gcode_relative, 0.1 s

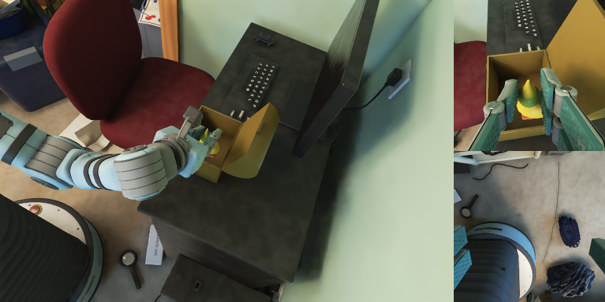R 454 -212 686, 0 0 -100, 0 -100 0, 120. L 497 425 896, 11 77 -63, 99 -14 0, 24. Camera 599 130 1411, -8 48 -87, 91 39 13

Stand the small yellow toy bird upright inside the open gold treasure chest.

T2 G91 G1 X-1.0 Y17.6 Z-3.8 A-0.2 B0.2 C0.6 S14.3
